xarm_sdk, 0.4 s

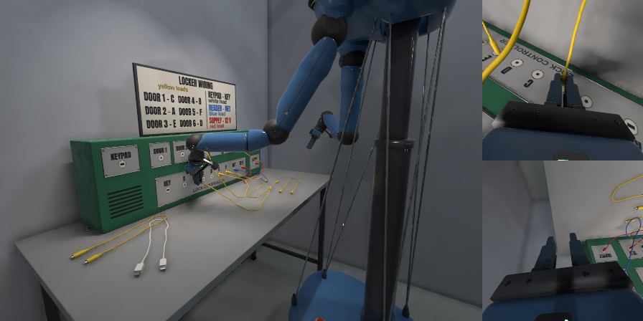R 353 -449 987, 46 7 -88, -15 99 0, 29. L 614 333 895, 39 -37 -84, 0 91 -41, 11. Base. Camera -133 1027 1157, 57 -80 -17, -82 -58 -2
right.set_servo_cartesian([353.2, -449.1, 986.9, 179.9, 28.0, -171.7])
right.set_gripper_position(258)
left.set_servo_cartesian([613.8, 332.7, 894.7, -154.1, 21.0, -169.9])
left.set_gripper_position(95)
base.move(0.0, 0.0, 0.0)

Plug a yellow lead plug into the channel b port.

right.set_servo_cartesian([353.4, -448.9, 987.1, 179.8, 27.9, -171.7])
left.set_servo_cartesian([631.3, 332.2, 894.7, -154.1, 21.0, -169.9])
left.set_gripper_position(4)
base.move(-0.4, 0.0, 0.0)
